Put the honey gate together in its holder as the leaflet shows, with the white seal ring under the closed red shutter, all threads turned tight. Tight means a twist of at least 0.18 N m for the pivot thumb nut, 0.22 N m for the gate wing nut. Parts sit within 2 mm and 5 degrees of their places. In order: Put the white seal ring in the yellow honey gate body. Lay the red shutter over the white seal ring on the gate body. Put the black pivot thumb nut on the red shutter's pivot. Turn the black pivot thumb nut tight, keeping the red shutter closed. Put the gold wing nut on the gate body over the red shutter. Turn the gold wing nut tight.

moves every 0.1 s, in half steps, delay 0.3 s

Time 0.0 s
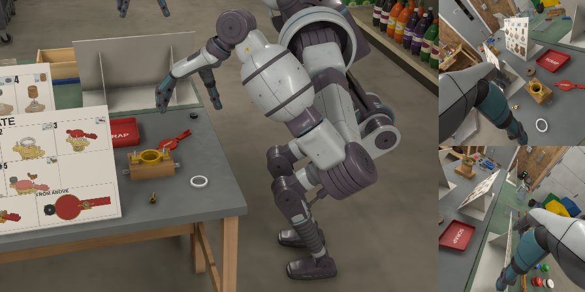C533 R440643668500600501400500501119t521486652i530630654m506630655e480611781 L482667552500600501600500500119t521514652i530370654m506370654e579689507

hold
Ri499500500m500498500
Ri497500500m500476498
Ri494500500m501446482
Ri493500499m502433454
Rm502450448
Rm502478462
Rm501494484
Rm501498492
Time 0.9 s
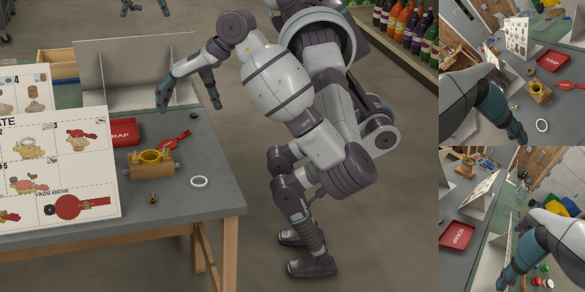C533 R440643668500600501400500501090t521486652i523627654m507566624e480611781 L482667552501600501600499500119t521514652i530370654m506370654e579689507

Rm500499494
hold
B499503500
B498506500
B497509500
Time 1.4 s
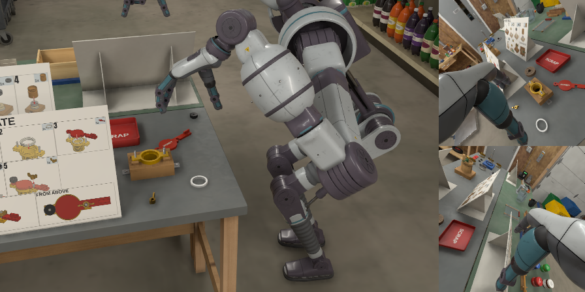C533 R440643668500600501400500501083t521486652i522625654m509554594e480611781 L482667552501600501600499500119t521514652i530370654m506370654e579689507

B496511500
B495514500
B494516500
B493519500
B492522500
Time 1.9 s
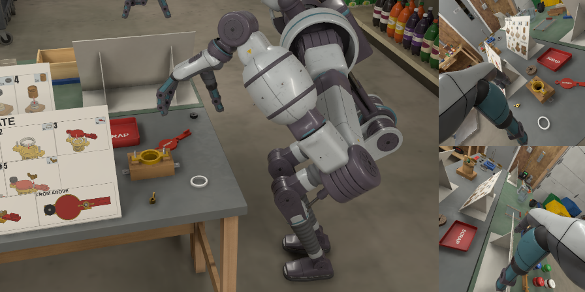C533 R441643665500600501400500501083t521486652i522625654m508554593e481611778 L483667549501600501600499500119t521514652i530370654m506370654e580689504

B492525500
B491527500
B490528500
B489530500
B488533500
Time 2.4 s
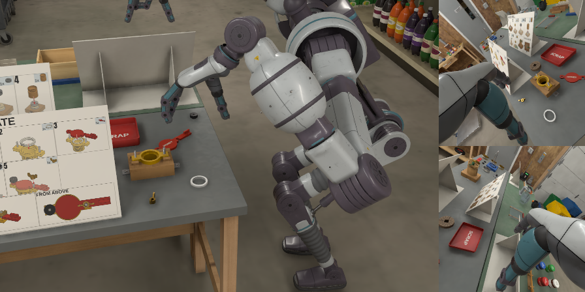C533 R445643654500600500400500501083t521486652i522625654m508554593e485611768 L487667538501600500600499500119t521514652i530370654m506370654e583689494

B487535500
B487536500
B487538500
B486539500
B486541500
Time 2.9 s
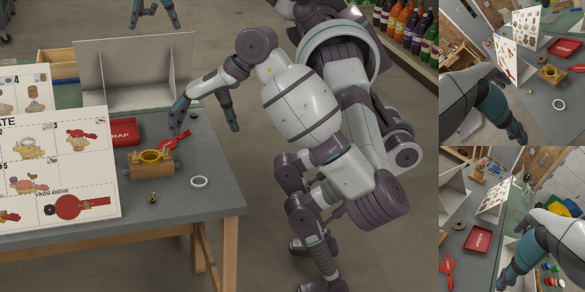C533 R451643638500600500400500501083t521486652i522625654m508554593e491611752 L492667522501600500600499500119t521514652i530370654m506370654e589689478

B485541500
B485542500
B485543500
B485544500
B485544499
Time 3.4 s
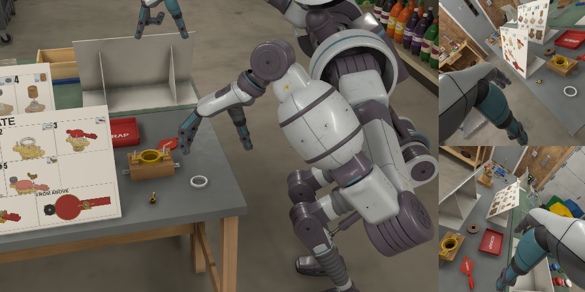C533 R457643620500600500400500501083t521486652i522625654m508554593e497611733 L499667504501600500600499500119t521514652i530370654m506370654e596689459

B484543499
B484543500
B485543500
B485543500
B485542500
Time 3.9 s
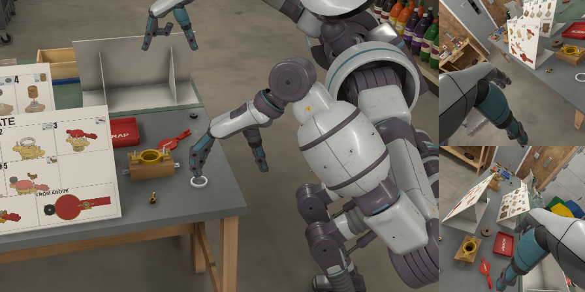C533 R466643596500600501400500501083t521486652i522625654m508554593e505611711 L507667480501600501600499500119t521514652i530370654m506370654e603689437

B485541500
B486540500
B487539500
B487537500
B487536500
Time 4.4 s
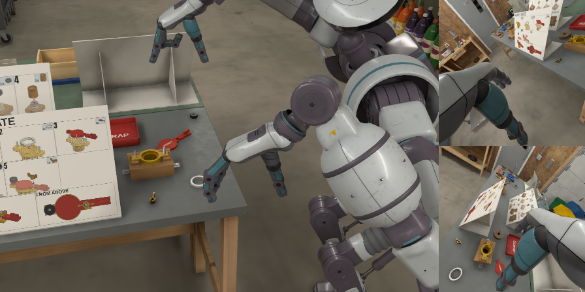C533 R473643575500600501400500501083t521486652i522625654m508554593e513611690 L514667459501600501600499500119t521514652i530370654m506370654e611689416

B488534500
B489532500
B489530500
B490528500
B491526500
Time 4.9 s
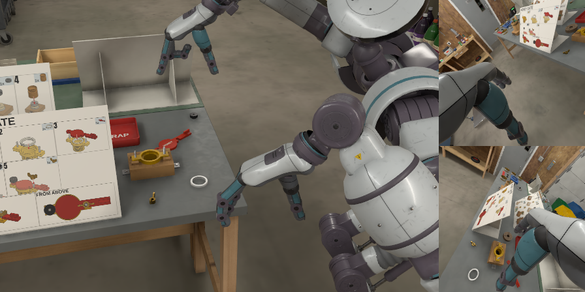C533 R479643559500600501400500501083t521486652i522625654m508554593e519611671 L520667442501600501600499500119t521514652i530370654m506370654e617689397

B492524500
B492521500
B493518500
B494516500
B496513500
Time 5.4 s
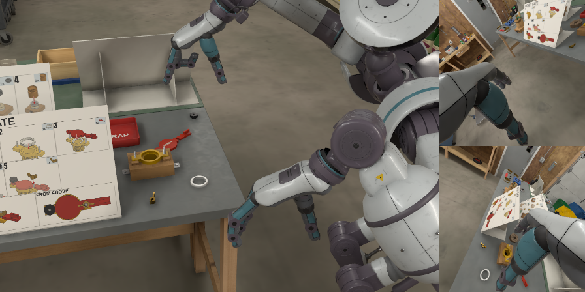C533 R484643545500600501400500501083t521486652i522625654m508554593e524611657 L525667429500600501600500500119t521514652i530370654m506370654e622689383

B497510500
B497507500
B498505500
hold
hold
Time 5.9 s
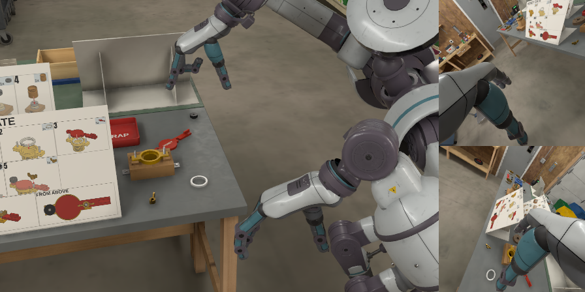C533 R486643537500600501400500501083t521486652i522625654m508554593e527611650 L528667420500600501600500500119t521514652i530370654m506370654e624689376

hold
hold
hold
hold
R504522504500508500500t500502501i499498501
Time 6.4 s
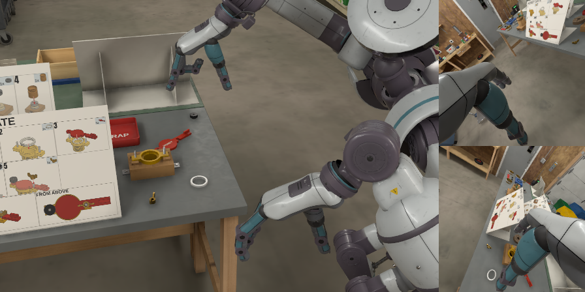C533 R487643536500600501400500501083t521486652i522625654m508554593e527611649 L528667420501600501600499500119t521514652i530370654m506370654e625689375

R506546510500518500500t500505501i499494500
R506562514500524500500t500508501i500491500
R506562514500524502500t500511501i500490500
R506560512500522502500t500512501i500490500e494510496
R508558510502522500500i500490500
R508558512502524500500t500505498i500489496
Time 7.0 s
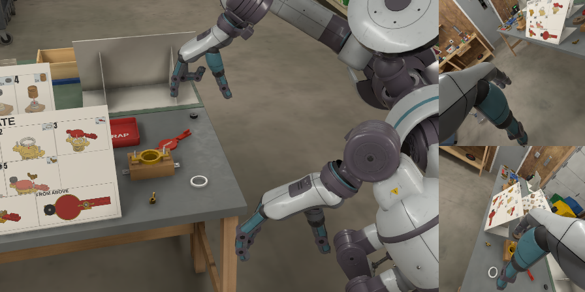C533 R488650538500600500401500511076t522490653i521619655m508554593e526614649 L528667420501600501600499500119t521514652i530370654m506370654e625689375

R508560512502524500500t500506499i501489490
R508560512502524502500t500508500i502490486e488514486
R508558510502522502500t500509498i503491484e494498486
R508558510500522500500t500510492i502491490e502480486
R508558512500524500500t502512484i502491495e498490486
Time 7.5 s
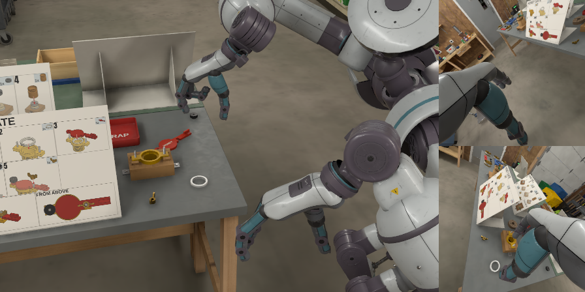C533 R490665541499600501405498531053t522504653i522601651m508554593e524618647 L528667420500600501600500500119t521514652i530370654m506370654e625689375

R508558512502524500500t502511482i501490499e490504482
R508562512502524500500t501509487i501489500e490502480
R506560512500522500500t500509494i500495500e497484478
R508558512502522500500t500509498i500495500e493492478
R508556512502524502500t500508500i500497500e485512478
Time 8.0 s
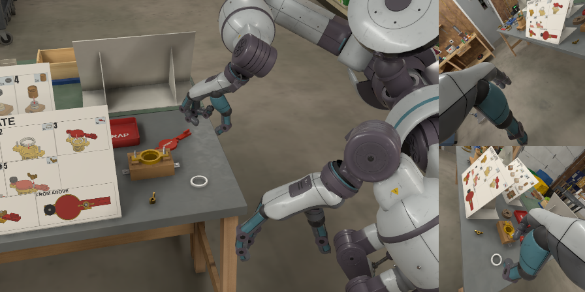C533 R492680544498600502413497549028t524522639i525586635m508554593e522617644 L528667420500600501600500500119t521514652i530370654m506370654e625689375

R508558512502524502500t500506500e487506476
R506562512500522500500t500507500e493492472
R506558512500522500500t501500499i501497499m500500499e491498474
R508556512502524500500t501505497i501492496m500500497e485514476
R508558512502524500500t500499500i500499500m500501500e485512472
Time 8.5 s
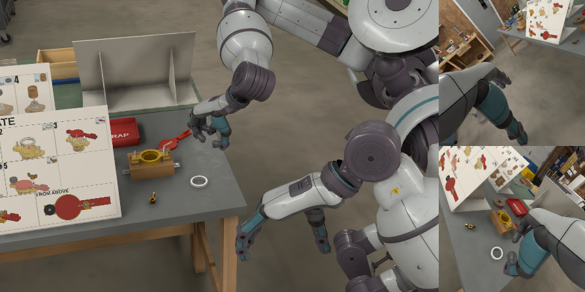C533 R493695547497600503425496566012t524534633i526578635m508554593e520617639 L528667420501600501600499500119t521514652i530370654m506370654e625689375

R506560512502524500500t500503501i500502501e489498468
R506558512502522500500t500500501i500502501e489502470
R508554510502520500500t501506498i501495498m500500497e485520478
R508546510500518500500t500501500i500501500m500499500e486532486
R504528506500512500500i499503501e492518492
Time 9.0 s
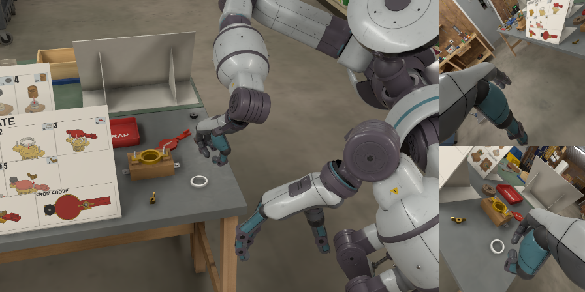C533 R495710550497600504440495580007t524538633i527575635m508555592e517618632 L528667420501600500600499500119t521514652i530370654m506370654e625689375

Rm500500502
hold
hold
hold
R482516496
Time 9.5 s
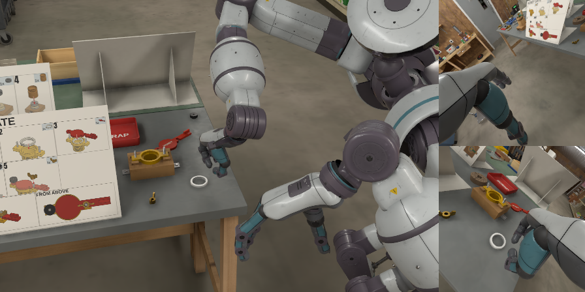C533 R496720552498600505450495587005t525540633i526576635m508554592e515622629 L528667420501600501600499500119t521514652i530370654m506370654e625689375

R468532491
R460546489
R464544489500500502500
R478540495
R492532496e494514488
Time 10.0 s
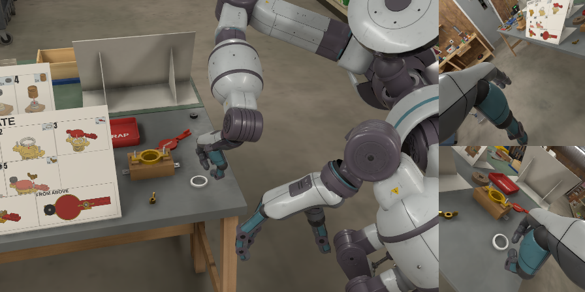C533 R494722551498600505450495587006t524539633i526577635m508554593e514624628 L528667420500600501600500500119t521514652i530370654m506370654e625689375

R500520500
hold
hold
hold
hold
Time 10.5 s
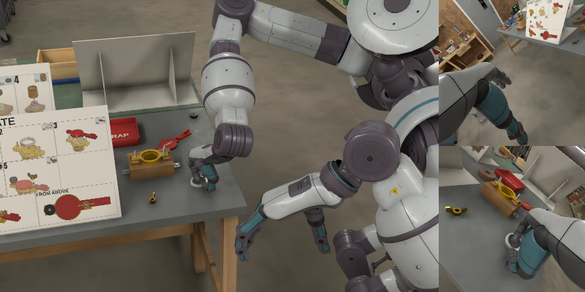C533 R489731549497600505450494586006t524539633i526577635m508554593e511630624 L528667420501600500600499500119t521514652i530370654m506370654e625689374

R498502500
R498504500
R500508500
R502508500
R500508500
R500500500
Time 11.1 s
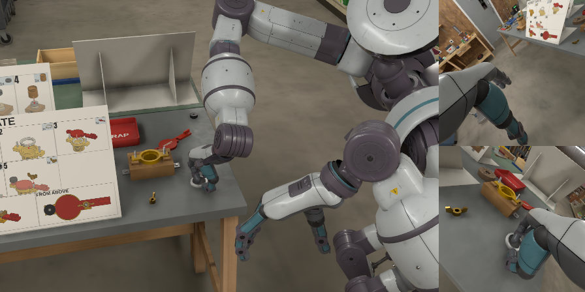C533 R488731550497600505450494586006t524539633i526577635m508554593e511630624 L528667420501600501600500500119t521514652i530370654m506370654e625689374

hold
hold
hold
hold
hold
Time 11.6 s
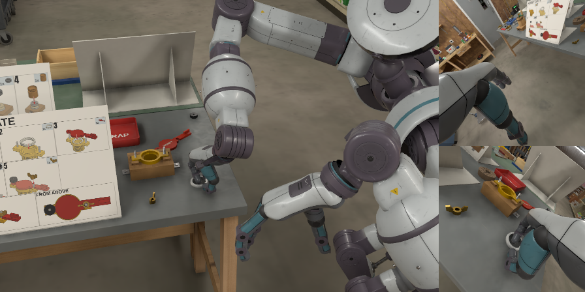C533 R489732549497600505450494586006t524539633i526577635m508554593e511630624 L528667420501600501600499500119t521514652i530370654m506370654e625689374

R500496500
R500492500t500503500i500499500
Rt500506500i501495500
hold
R500500500t500504500i501495500
Rt500503500i500495500
Ri500495500
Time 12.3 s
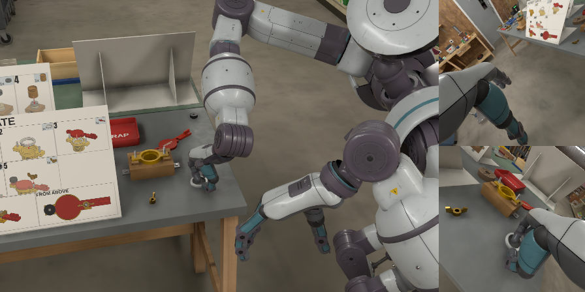C533 R488731549497600505450494586003t524542633i527576635m508554593e511630625 L528667420501600501600499500119t521514652i530370654m506370654e624689374

Rt500503500i500495500
Rt500504500i501496500
Rt500504500
Rt500501499i500498499
Rt501504497i501495497m500500497
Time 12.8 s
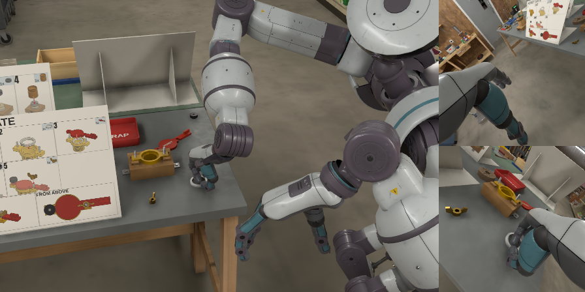C533 R488731549497600505450494586000t524547633i527568635m508554593e511630625 L528667420501600501600499500119t521514652i530370654m506370654e625689374

Rt501507495i501492495m500499496
hold
Rt501509495i501491495m500500496
R500484500i502491495m500500496
R498456500m500500496
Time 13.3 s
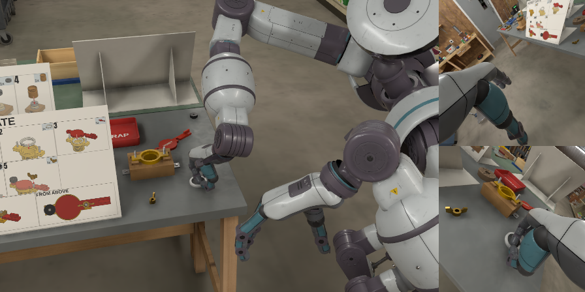C533 R488731550497600505450494587000t524547634i528567636m508554590e511630625 L528667420501600501600499500119t521514652i530370654m506370654e625689374

R484430510m500500496
R461422525500502500500e523456533
R437426542500504502500m500500496e527456541
R423434550e527464545
R417442554500504502500m500501497e525472543
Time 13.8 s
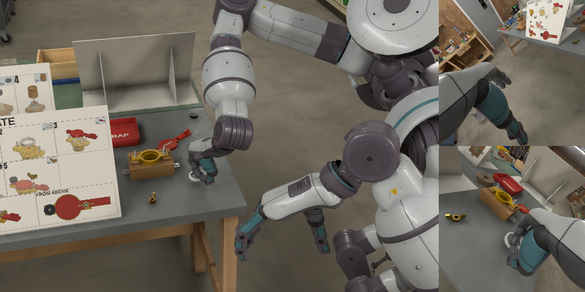C533 R487724550497600505450494586000t524547633i528567636m509554584e513626627 L528667420501600501600499500119t521514652i530370654m506370654e625689374

R415442554e523476537
R423456550500504504500e517486530
R437480542m500501499e508500520
R457510529e500510510
R478532515
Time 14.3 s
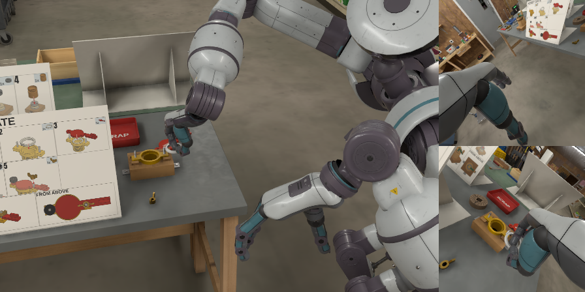C533 R469707562497600505453494588000t524547633i528567636m509555580e519617637 L528667420500600501600500500119t521514652i530370654m506370654e625689374

R494532504
R502520500
hold
hold
hold
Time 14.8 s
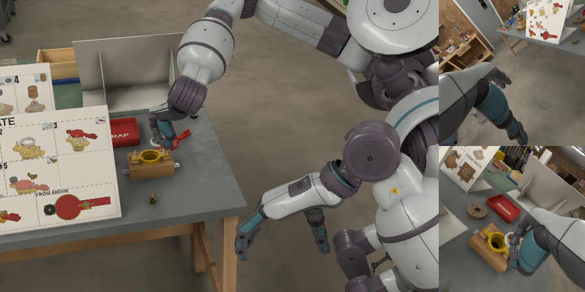C533 R460709568496600505454494589000t524547633i528567636m509556579e520620640 L528667420501600501600499500119t521514652i530370654m506370654e625689374

R482508494508500496500
R466516489514500494500
R460526487516500492500
R468530491512500494500
R482534496508500496500e485514468
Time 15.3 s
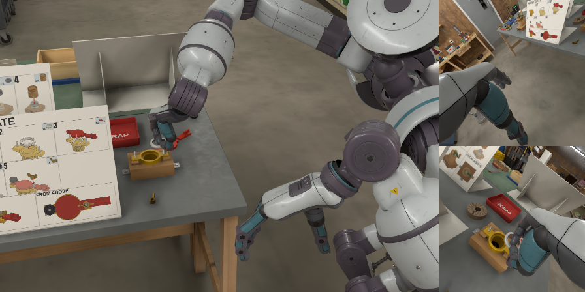C533 R459709568496600506454492588000t524547633i528567636m509556579e519620639 L528667420500600501600500500119t521514652i530370654m506370654e625689374

R494534500
R500526500
R500518500t502506497i501493496
R500510500t500502499i500498499
Rt500499500i500501500
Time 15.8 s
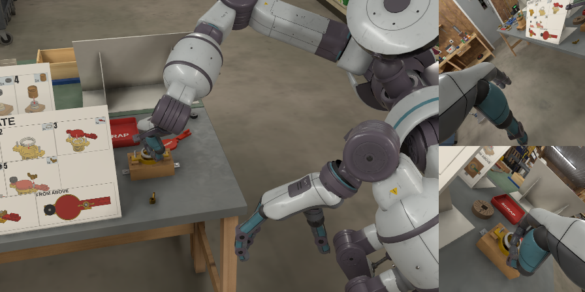C533 R452716567501599515454487588000t524547633i528567636m509556579e514624628 L528667420501600500600499500119t521514652i530370654m506370654e625689374

hold
Rt500498500i500502500
hold
Rt500495501i500503500
Rt500491501i499507500m500499504
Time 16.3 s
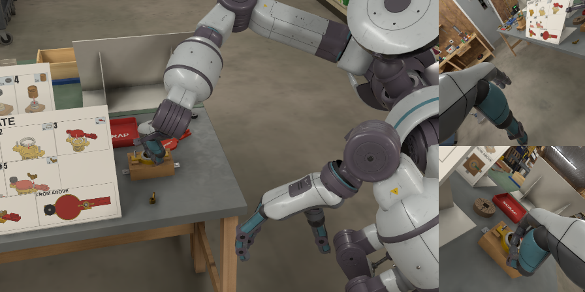C533 R452719567501599515454487588000t524547633i528568636m509556579e513626628 L528667420500600501600500500119t521514652i530370654m506370654e625689374

Rt500490501m500500507
Rt500491501m500500507
Rm500500508
Rt500499500m500499506
Rt500504500m500499506
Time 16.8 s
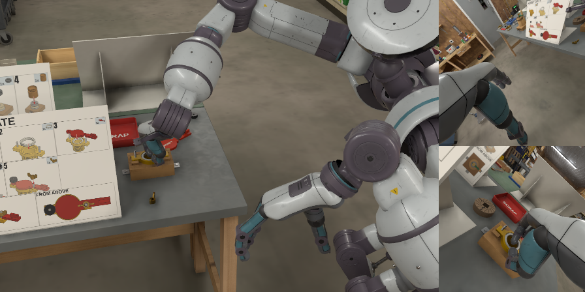C533 R452719567501599515454487588003t524541633i527574636m509555582e513626628 L528667420500600501600500500119t521514652i530370654m506370654e625689374

hold
Rt500504500
hold
hold
hold
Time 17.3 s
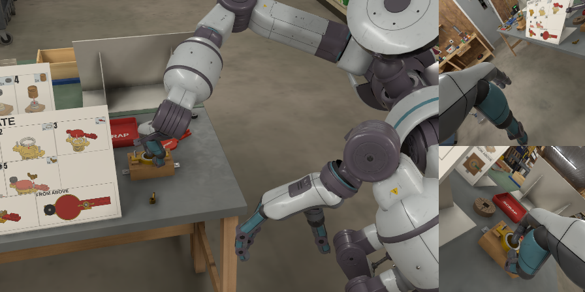C533 R452719567501599515454487588006t524539633i527576636m509554592e513626628 L528667420501600501600499500119t521514652i530370654m506370654e625689374

R504474510498498500500t500498499i499503499
R509450524498494500500t500493500i499506499e523466537
R519438556496488502500t500490500i498509500e542456575
R530450583494482502500t500489500i498510500e559462611
R535466605490478500500t500493500i499507500e571476632
R535484611490476500500e579490636
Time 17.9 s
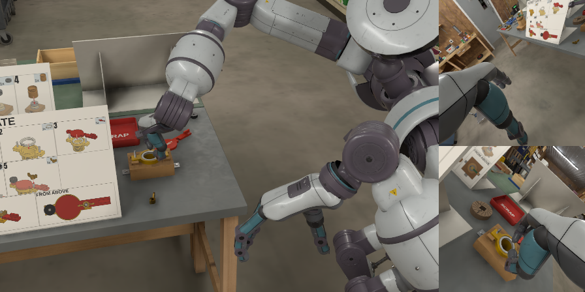C533 R453713570500599515451487586010t524536633i526580635m509554593e515623632 L528667420501600501600499500119t521514652i530370654m506370654e625689374

R535512607492478500500e575530636
R534534599492478500500e575560634
R530546589492480498500e571564614
R524546577494484498500e564562595
R519538558496488500500e552560573
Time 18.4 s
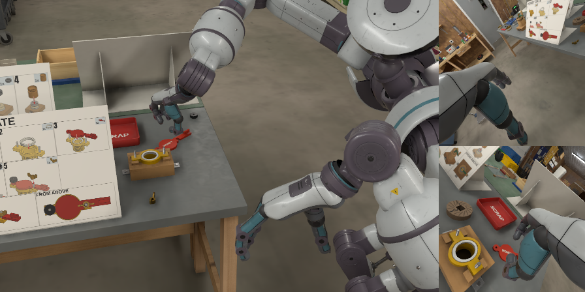C533 R462709595497600507436492576023t524528633i525588635m509554593e532619662 L528667420500600501600500500119t521514652i530370654m506370654e625689374

R515530542496492500500e539550551
R507516522e523520525
Re508508510
R500500500
hold
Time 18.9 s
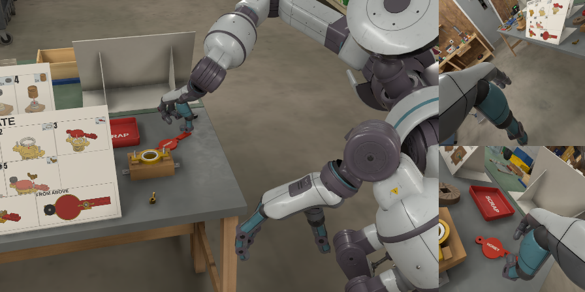C533 R467719610498600502427497568023t524528633i525588635m509554593e547634684 L528667420500600501600500500119t521514652i530370654m506370654e625689374

hold
R492518498
R486534494500502500500
R486548494e480516486
R490546496e484512488
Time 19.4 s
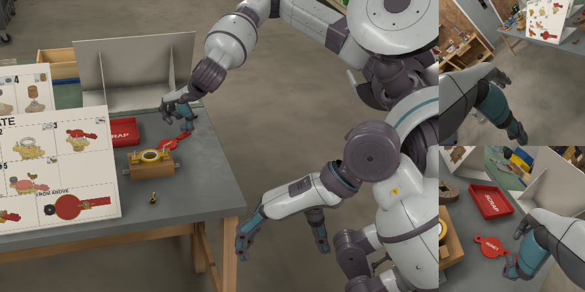C533 R467719611497600502427497568023t524528633i525588635m509554593e548636686 L528667420501600501600499500119t521514652i530370654m506370654e625689374

R496540498
R498528500
hold
R500506500
hold
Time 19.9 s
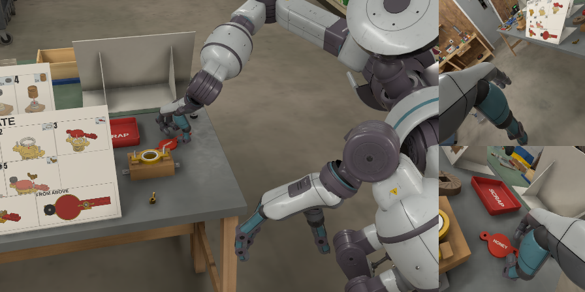C533 R464730610498600502428497569023t524528633i525588635m509554593e544639683 L528667420501600501600499500119t521514652i530370654m506370654e624689374

hold
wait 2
R500504500
R500506500
R500508500
R500508500
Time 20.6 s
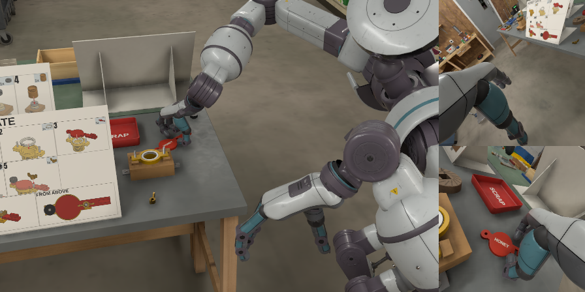C533 R464731610498600502428497569023t524528633i525588635m509554593e543640683 L528667420501600501600499500119t521514652i530370654m506370654e624689374

R500508500
R500508500
R500500500i500501500
hold
hold
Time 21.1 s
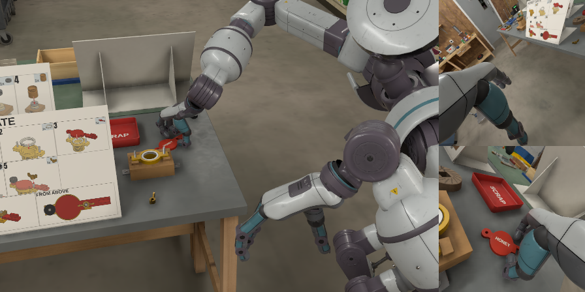C533 R464732610497600502428497569023t524528633i525588635m509554593e543641683 L528667420501600501600499500119t521514652i530370654m506370654e624689374

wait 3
R500502500
R500504500t500502500i500499500
Rt500505500i500495500
hold
Ri500495500
Ri500496500
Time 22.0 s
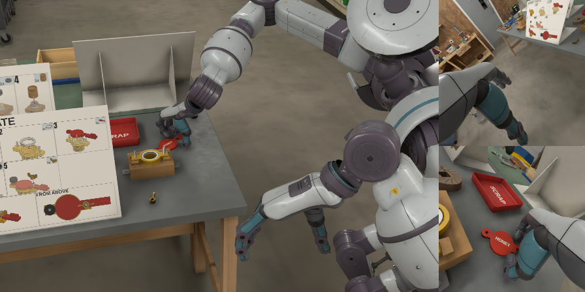C533 R464732610497600502428497569024t524528633i525589635m509554593e543641683 L528667420500600501600500500119t521514652i530370654m506370654e624689374

Ri500496500
Rt500502500i500496500
Rt500503500i500496500
Rt500504500i500496500
Rt500504500i500496500
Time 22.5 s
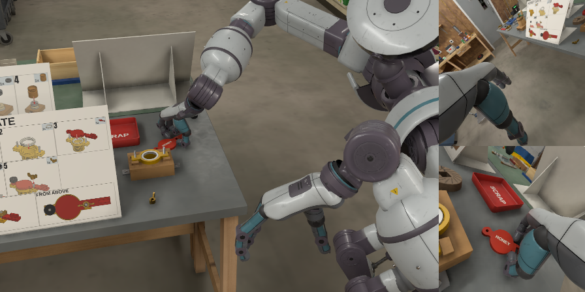C533 R465733610497600502428497569015t524532633i526582635m509554593e543641683 L528667420500600501600500500119t521514652i530370654m506370654e624689374

Ri500496500
Rt500501500i500499500
Rt501502499i501498499m500500499
Rt501505497i501494497m500500496
Rt501509496i501491496
Rt501508497m500500496
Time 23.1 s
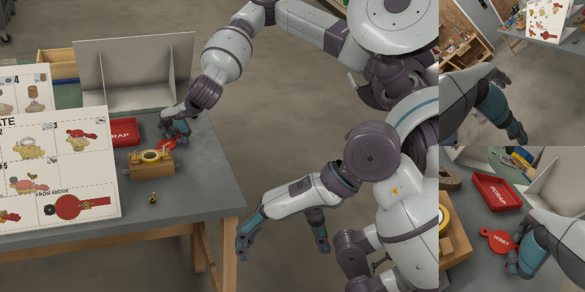C533 R464732610497600502428497569009t524536633i526577635m509554593e543641683 L528667420500600501600500500119t521514652i530370654m506370654e624689374

Rt501510497i502491497m500500496
Rm500500496
Rm500500496
Ri501490496m500500496
R500488500
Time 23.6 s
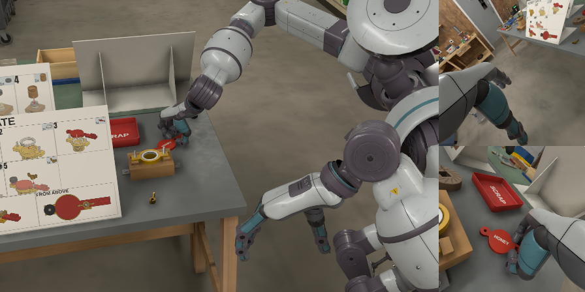C533 R465733610497600502428497569007t524537632i527575635m509554587e543642683 L528667420500600501600500500119t521514652i530370654m506370654e624689374

R500460500m500500496
R496434484500508500500e494468486
R489422454500520500500e465456455
R482428424502532500500m500501498e436456423
R478436406502538498500e422466402
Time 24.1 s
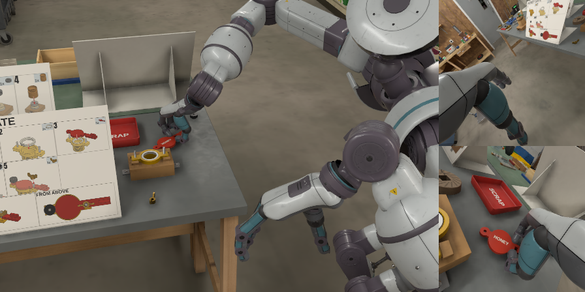C533 R464728610497600502428497569007t524538633i527575635m509554581e544641683 L528667420501600501600499500119t521514652i530370654m506370654e625689374

R478444403502542498500e419474390
R478446401502544498500e425470384
R480450406502542498500e437452377
R480454412500536500500e453448389
R486472432500528500500e468460411
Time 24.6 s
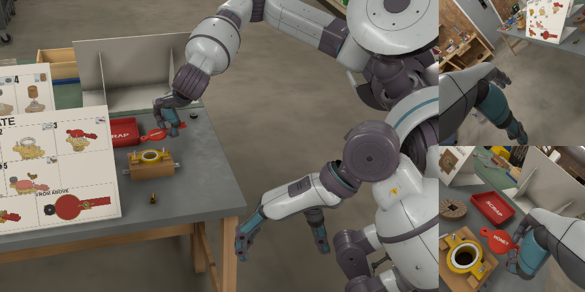C533 R460711590498600503451497587007t524538633i527575635m509555579e530632666 L528667420501600500600499500119t521514652i530370654m506370654e625689374

R493500460500516500500e481474438
R496516484500508498500e491480464
R496510496500502500500
hold
hold
